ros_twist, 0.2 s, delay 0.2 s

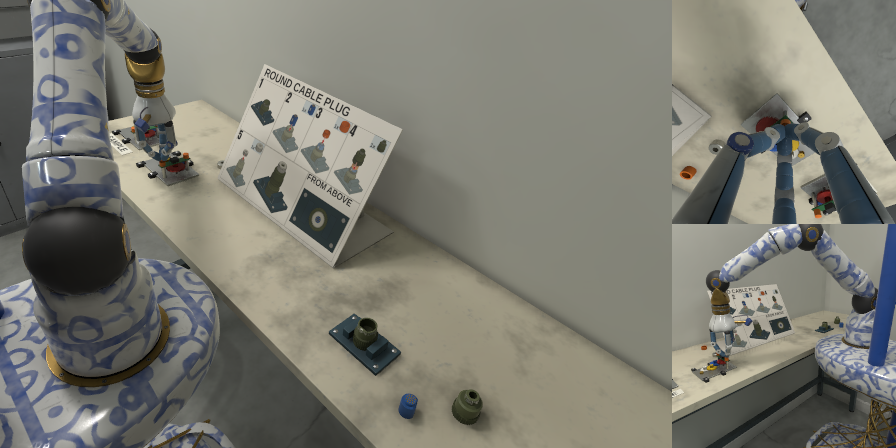R 365 451 70, 1 -1 -100, -33 94 -1, 0, tips 0 -5 147, 6 4 147, -6 4 147. Base. Camera -25 -487 612, 59 54 -60, 72 -69 9

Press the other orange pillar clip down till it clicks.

twist: {linear: {x: 0.130, y: 0.000, z: -0.010}, angular: {x: 0.00, y: 0.00, z: 0.00}}
gripper: {position: 0.000}
thumb: {thumb_x: 0.000, thumb_y: 0.000, thumb_z: 0.000}
index: {index_x: 0.000, index_y: -0.005, index_z: -0.005}
middle: {middle_x: 0.005, middle_y: 0.000, middle_z: -0.005}
cmd_vel: {linear: {x: 0.000, y: 0.000}, angular: {z: 0.00}}
